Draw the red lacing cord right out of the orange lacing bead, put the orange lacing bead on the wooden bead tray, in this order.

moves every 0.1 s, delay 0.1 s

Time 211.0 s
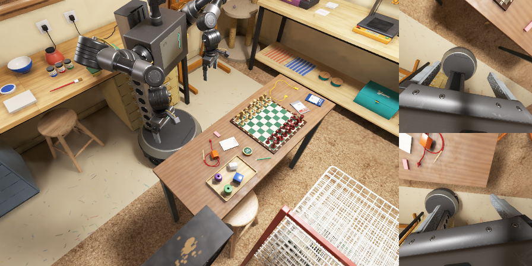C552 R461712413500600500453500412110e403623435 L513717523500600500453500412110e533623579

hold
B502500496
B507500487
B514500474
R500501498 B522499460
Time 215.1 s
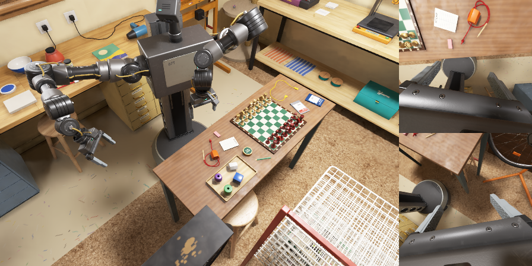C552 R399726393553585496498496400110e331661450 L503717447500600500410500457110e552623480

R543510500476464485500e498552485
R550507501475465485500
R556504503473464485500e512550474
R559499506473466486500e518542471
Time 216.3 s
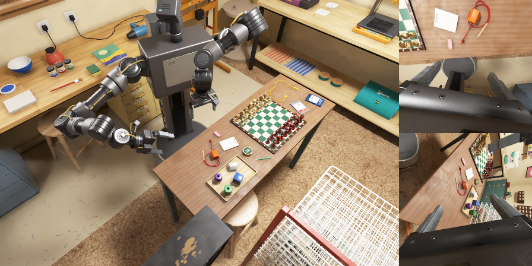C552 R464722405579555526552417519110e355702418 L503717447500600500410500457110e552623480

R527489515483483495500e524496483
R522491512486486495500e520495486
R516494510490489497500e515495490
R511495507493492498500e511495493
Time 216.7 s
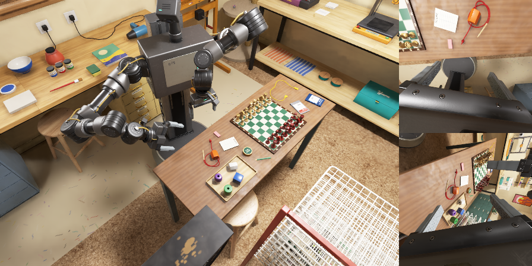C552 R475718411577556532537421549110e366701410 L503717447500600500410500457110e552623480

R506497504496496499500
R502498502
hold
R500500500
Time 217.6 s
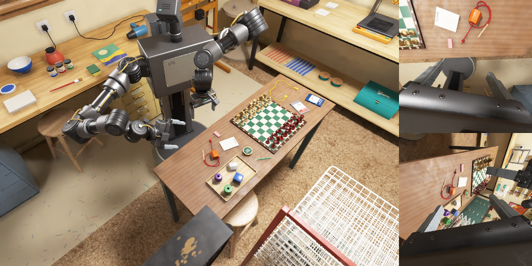C552 R477716413576556533528426561099e369699408 L503717447500600500414500450103e552623480

R500500500462471484489 L501500501500449500493
R500500500458469483500 L500500501500445500500
R500500500457469483490 L500500500500444500494
R500500500458469483500 L500500500500445500500e502505497
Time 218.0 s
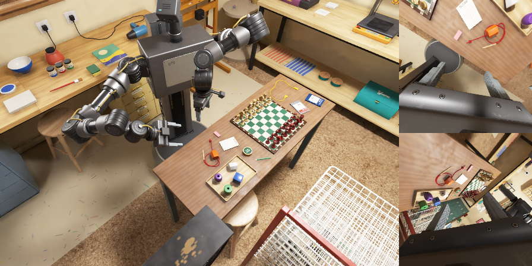C552 R477716413575556533484467593078e368698408 L503717447500600500466500406090e554626477

R500500500458468482489 L500500500500445500493
R500499500460470483500 L500499500500448499500
R500499501464473486490 L501500500500452499493
R500501502473480495500 L502501496500466500500
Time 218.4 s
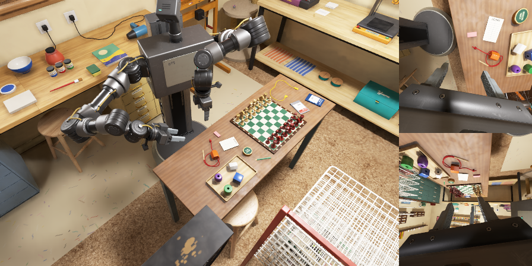C552 R477716413575557533443531576056e368697408 L503717447500600500544500410077e555629476

R500503503482487504489 L504502490501479500494
R501504506486491508500 L509504481502486499500
R501505510486492509500e517481491 L512505473502487499500
R501506513486492509500e517477491 L515506467501486499500
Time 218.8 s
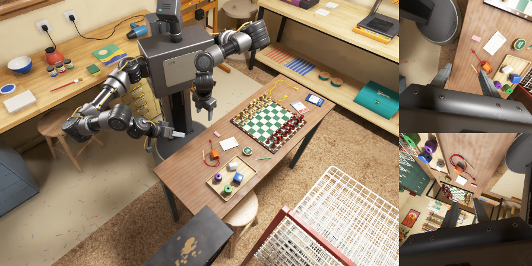C552 R477717414568567531428551548035e373693405 L505718442501600502574501433064e555632474

R502506516486492509500e518475491 L516508465501486499500
R504507520487492509500e521473492 L516511465501487500500
R505508523487492509500e524471492 L515513466501487500500
R507508526486492508500e529467493 L513515470501487499500
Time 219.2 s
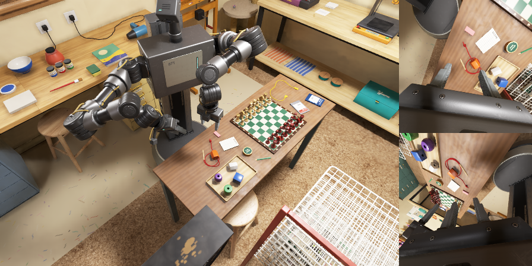C552 R478720421555580523418549528035e381683402 L512722428500600505586502450064e553637469

R509510530486492508500e536462494 L511518474501486499500
R513511533486492509500e550460494 L509520479501486499500
R517511533486492509500e562459497 L508522483501487499500
R522511534486491509500e574455504 L507524488501487499500
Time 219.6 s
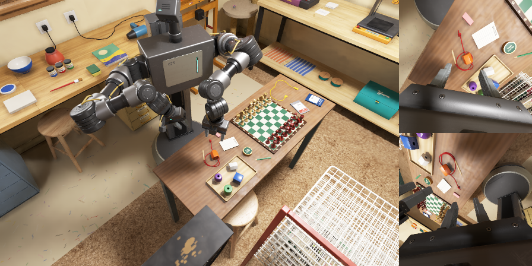C552 R481725433543589511410543508035e397667399 L517729417500600508595502468064e548645464

R527511531487491509500e581453515 L504523493501487499500
R533512525487492508500e585462523 L502521497501486499500
R537513517487492508500e581469531 L501519499501486499500
R538517509486492508500e575482532 L500517500501486500500e502510497
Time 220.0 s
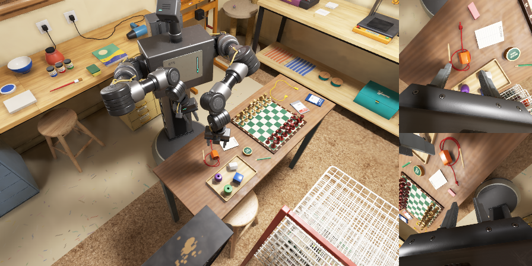C552 R492730446531595497405531489035e431649405 L519739413500599510599502488064e547653460

R536522503486491508500e569490534 L499515501501487500500e500506499
R529527497486491508500e559497533 L500511502501487499500
R521530492486492508500e549505527 L499507502502487499500
R512527490488493507500 L499504501502488500500
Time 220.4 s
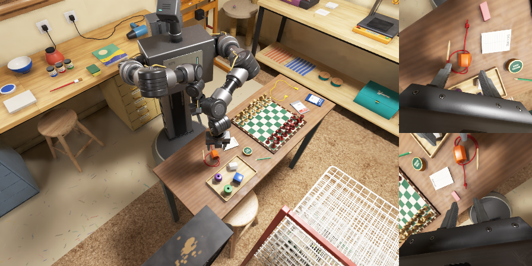C552 R507739448521596480405515472035e459644420 L519745413498599512600501508064e547657459

R506522490490494506500 L499503500501489500500
R502515493492495504500 L500502500500492499500
R501509496495497503500 L500500500500495499500
R500504498
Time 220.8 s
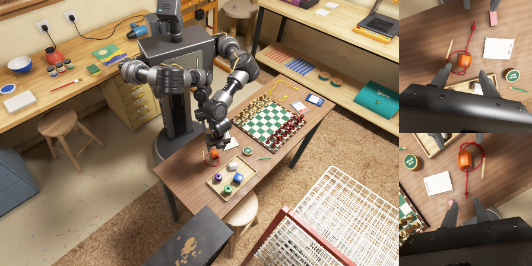C552 R511749444515593467407502462035e472649427 L519747414497599513597500524064e548659458

hold
hold
hold
R501507498 L499508501500500500496
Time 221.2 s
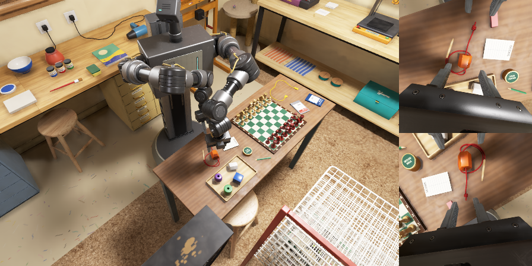C552 R511750443514593465408500462035e474649428 L518746414497599513597500525064e548659458

R502514495 L499516502500499500500
R502522492500499500500 L499525503
R503526490 L500529503500498500500
R503525491 L499529504
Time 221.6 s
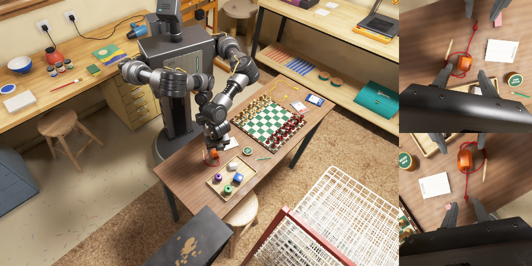C552 R512755442514593466408500461035e474654426 L518752414497599513597500526060e548663457

R503519493 L499523503
R502514495 L499516503
R501510497 L499511503
R501505498 L500506501
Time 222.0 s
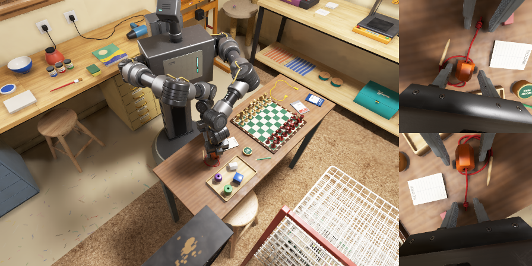C552 R513764438514593466408500461035e475662424 L518763416497599513596500528060e550670456

hold
hold
R499500500500500500464 L499499500500500500460
L499500500500500500460
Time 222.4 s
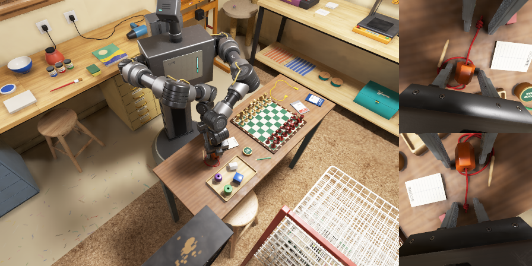C552 R513765438514593466408500461035e476663424 L518764416497599513596500528060e550671456

L500500500500500500460
L500501501500500500460
L500500501500500500490
L500500500500500501490
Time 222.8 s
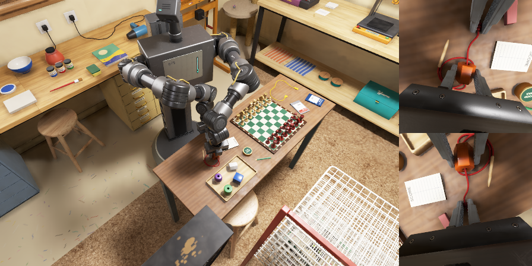C552 R513766438514593466408500461011e475663424 L518764416497599513596500528039e550671456

L500500500500500501490
hold
hold
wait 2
R500493501 L500493500
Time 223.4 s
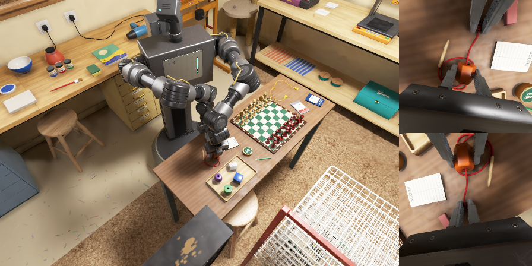C552 R513766438514593466408500461012e475663424 L518764416496599513596500527039e551671456

R500483501 L500483500
R500469501 L499470500501499500500
R500458502 L499460500502498502500
R499451502500500499500e483459506 L497457500505495505500e499474506
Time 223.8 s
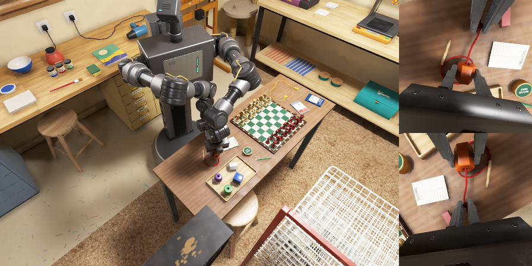C552 R513759438514593466408500461012e474658424 L518758416496599514596500528039e551667457

R499450502501500498500e478459504 L496460500507491509500e499476506
R499451501503499496500e470464499 L494465499509489511500e499484505
R499453500505498494500e464469494 L492470498509488512500e499492503
R499454499506498492500 L491475498509488512500e501494502
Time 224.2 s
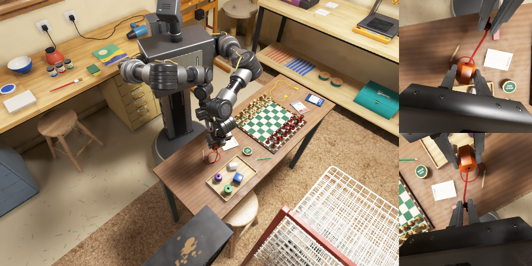C552 R513738439518593467408504460012e464641425 L516741416482596521592508539039e550658459

R499453498507498490500 L491479498510488512500
R499453498507498490500 L491483499510488512500
R498454497507497490500 L491486498509487512500
R498454495507497489500 L492490498509487512500
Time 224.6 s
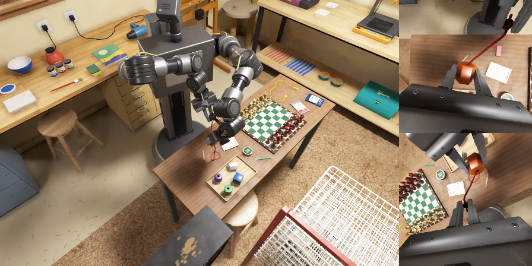C552 R512718438531592477411519459012e445631421 L512731415462588528581517556039e551657459

R498454494508498489500 L492493498509488512500
R498454493508498489500 L491497498509488512500e515517500
R497454493507497490500 L491498498509488512500e519519501
R497453492507497490500 L491499499509488512500e521522502
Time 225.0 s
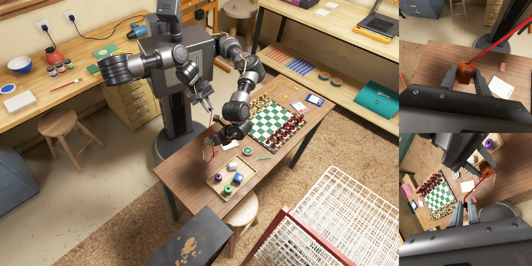C552 R511698436546588488417538459012e425629416 L509728414442576530565522572039e556663459

R497453491507498489500 L493499498509488512500
R497454490507498489500 L494499498509488512500
R496455488507498489500 L494499498509488512500
R496454487508498489500e472504501 L496500499509488512500
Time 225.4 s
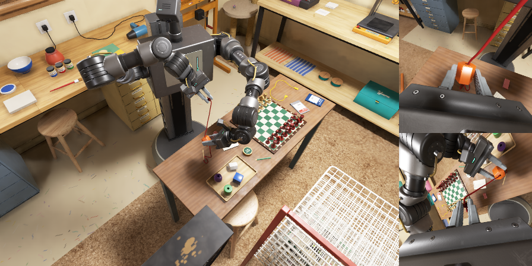C552 R510678432559581499426554460011e409630415 L505728413425560527548521585039e564673460

R496454488508497490500 L498499500509488512500e529535511
R496453488507497490500 L499498500510487512500
R496454488507498489500 L500498500509488512500
R496454487507498489500 L500499499509488512500
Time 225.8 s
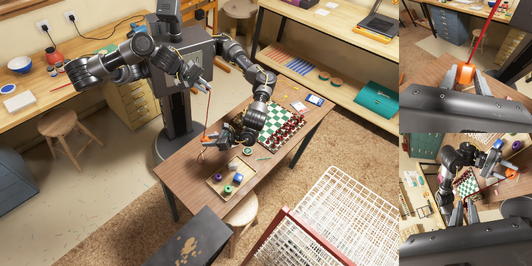C552 R508659427570571510436569465011e399631415 L504727412412543519528516595039e575688464

R495454487507498489500 L500499499509488512500
R495452487507498489500 L500499499509488512500
R496450487507497489500 L500499500508488512500
R497449489508497488500 L500499500506491509500
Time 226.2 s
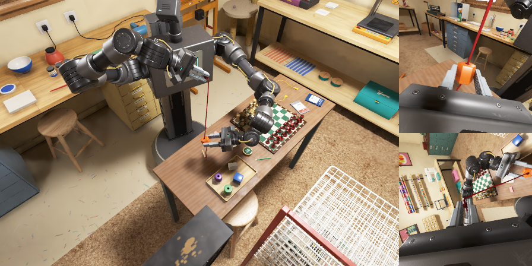C552 R506638421580557520449581471011e395632415 L504727412403525507509506599039e583706472

R497447490508497488500 L501500500504494505500
R497451492506498490500e502490506 L500500500502498502500
R498457496504499493500e501484512
R500462499503500495500e502481515
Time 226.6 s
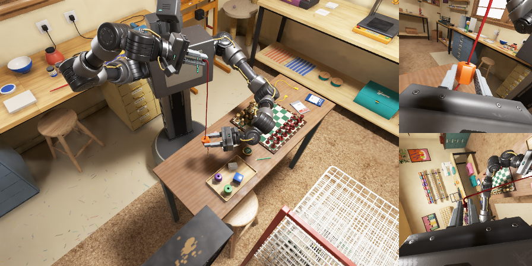C552 R504617416586541529464591479011e395630416 L504727412401516499499500600039e585716477

R500464500502500497500e505479517
R501464500e508477518 L500499500
R501466500e510477519
R500466500e513478520
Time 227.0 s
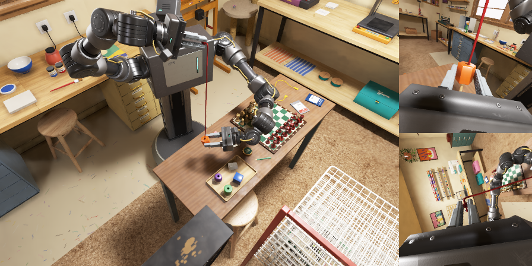C552 R504601416588536530468593482011e397621423 L504727412401516499499500600039e585716476

R500466500e516480519
R500465500e519482518
R501467501e522485516
R501473501e520490512
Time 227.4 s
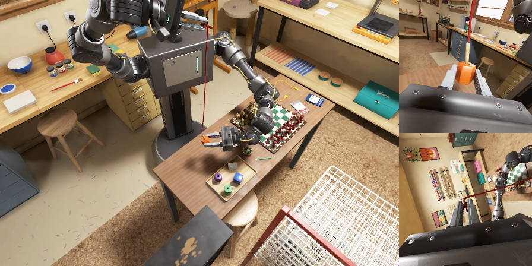C552 R504587416588537530468593481011e404612432 L504727412401516499499500600039e585716476

R501481500e517493508
R500490499
hold
hold
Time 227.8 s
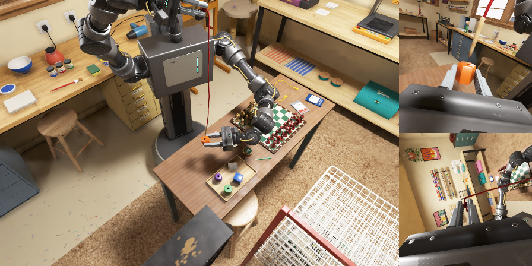C552 R504578416588536530468593482011e411608436 L504727412401516499499500600039e585716476

hold
R500500501
hold
hold
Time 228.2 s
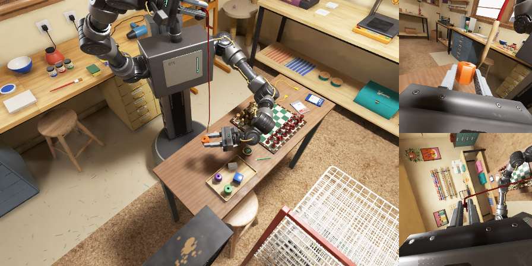C552 R504578416588536530468593482011e411609436 L504727412401516499499500600039e585716476

hold
hold
hold
hold
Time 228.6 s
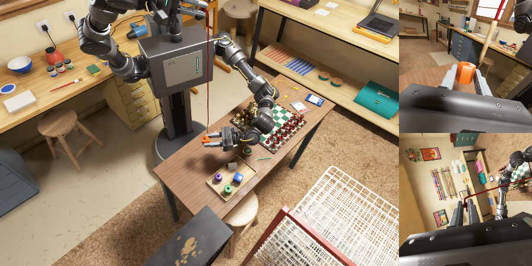C552 R504578416588536530468593482011e411609436 L504727412401516499499500600039e585716476

hold
hold
hold
hold
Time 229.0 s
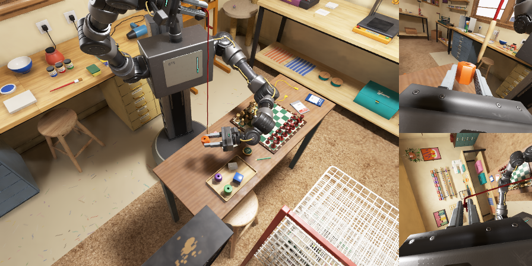C552 R504578416588536530468593482011e411609436 L504727412401516499499500600039e585716476

hold
hold
hold
hold
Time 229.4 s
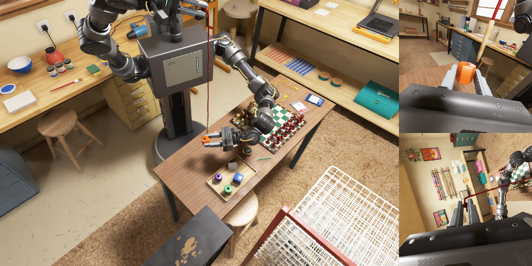C552 R504578416588536530468593482011e411609436 L504727412401516499499500600039e585716476

hold
hold
hold
hold
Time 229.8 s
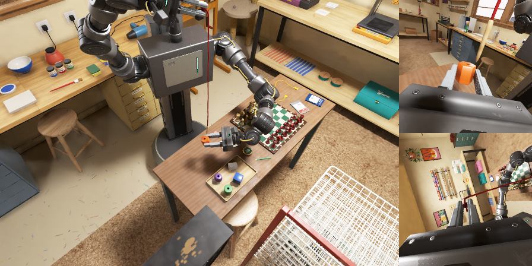C552 R504578416588536530468593482011e411609436 L504727412401516499499500600039e585716476

hold
hold
L507500499
L516500497
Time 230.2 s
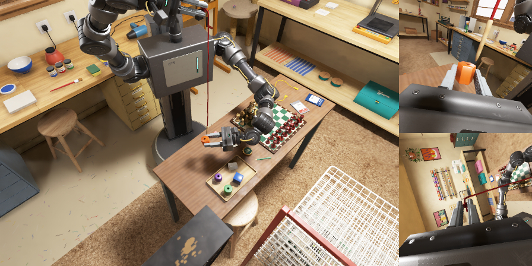C552 R504578416588536530468593482011e411609436 L504727412401516499499500600039e585716476

L528500494500499499500
R500501500 L536500492501499496500
R500507500 L534501492501499489500
R499515499 L527502492501498484500
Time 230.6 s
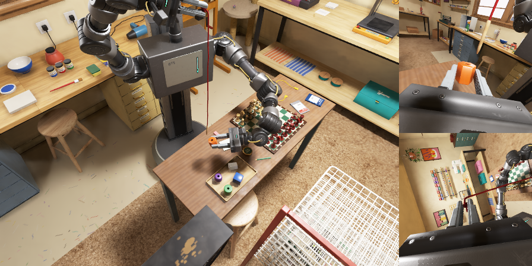C552 R504578416588536530468593482011e411609436 L515727410402518498498499600039e588709476

R496528497 L521503492502498481500
R496539496 L520504491502498481500
R496548496 L519504491502498481500e496462494
R496552496 L520504490502497481500e496462495
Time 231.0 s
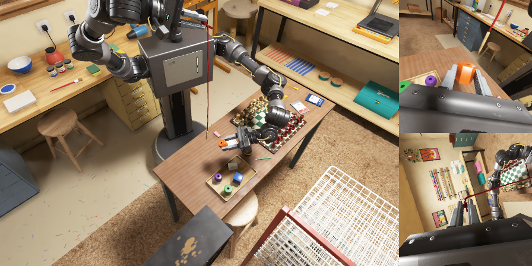C552 R504589415588536530468593481011e401613431 L525728407409542497495498600039e589694473

R497553497499500502500 L521504490501497481500
R497554497497500505500 L521504490501497481500
R498555498494501509500 L520505491502498482500
R499557499492503512500 L520504491502498481500e482469491
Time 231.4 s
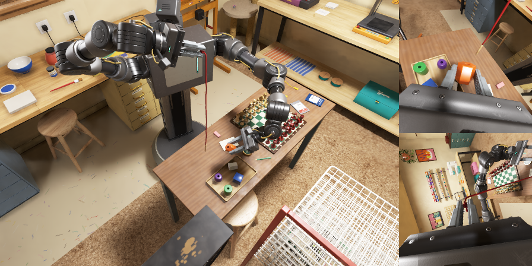C552 R503612413587539529466592480011e390623424 L534730402424565495490497599039e585680471

R500556502491503514500 L520504491502498481500
R501555505491503514500 L521504491501497481500
R502556507491503514500 L521505490501497481500
R503555507491503514500 L520505490502498481500e472482490
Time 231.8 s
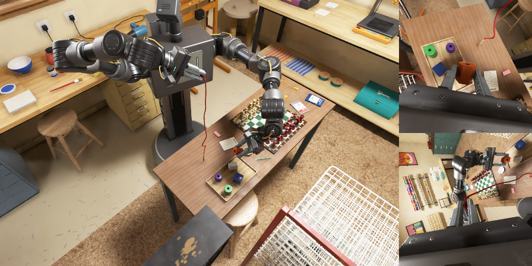C552 R503636414580557520449581471011e388621426 L543732399444583495486497599039e576669466

R503555506490504514500 L519507490502498481500
R502554506490504514500 L518509491501498482500
R503554507491503514500 L514515494501497482500
R504555507491503514500 L509521496502497483500
